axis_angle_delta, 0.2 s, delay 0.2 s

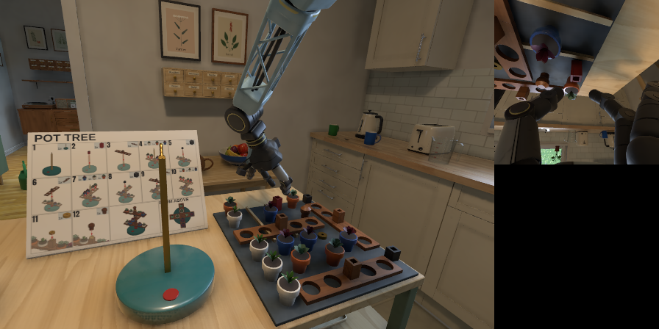R 824 -164 98, -2 -53 -85, 100 -7 2, 46, tips 0 -36 176, 30 122 159, 0 33 178, -30 125 157. Camera 285 389 399, 75 -59 -29, -60 -80 5

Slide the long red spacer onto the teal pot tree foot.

position: -0.2 0.0 -4.2; gripper: 3.2; thumb: 0.0 0.9 0.0; index: 0.0 0.3 -0.3; middle: 0.0 -0.8 0.0; ring: 0.0 0.1 0.0
